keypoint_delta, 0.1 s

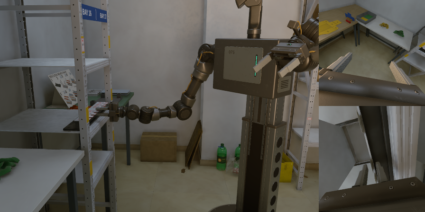R -363 444 1612, -100 0 8, 0 100 0, 24. L 355 116 919, -77 58 -28, -34 0 94, 110. Base. Camera 1380, 0 25 97, 100 0 0

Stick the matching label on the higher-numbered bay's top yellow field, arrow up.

R501499499500501502500501502 L501500500 B500500500
